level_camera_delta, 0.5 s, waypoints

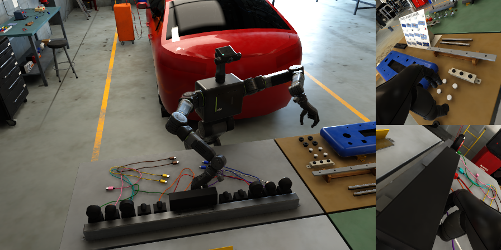R 23 1144 1052, 0 99 -13, -98 -3 -19, 13, tips 15 30 124, 24 58 125, 7 57 125, -10 43 56, -22 42 51. L 690 971 1458, -6 99 -12, -89 0 45, 44, tips 15 -17 125, 23 -76 126, 7 -76 125, -10 -40 66, -21 -39 59. Base. Camera 1191, -2 55 84, 100 3 0

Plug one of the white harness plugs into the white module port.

R502500494500500500488t502526491i498489495m499487493r500500501l501499500 L500500501500500500501t500501500i500500500m500500500r500500500l500500500 B500500500
